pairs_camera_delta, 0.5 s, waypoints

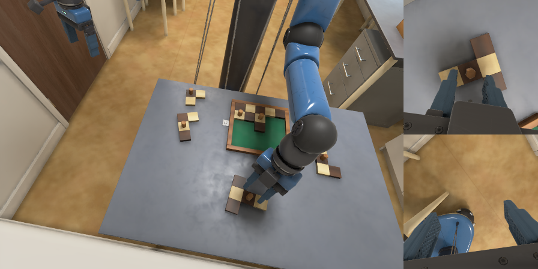R -392 -297 673, -18 59 79, -81 -55 23, 94. L 143 149 537, -32 67 67, -66 -66 35, 40. Base. Camera 580, 6 -51 -86

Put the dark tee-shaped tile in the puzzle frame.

R: position x=+0 y=+0 z=+0 | L: position x=-8 y=+18 z=+17 rotation rx=+0.0 ry=+0.3 rz=+0.4 | base forward=+0 left=+0 turn_left=+0.0
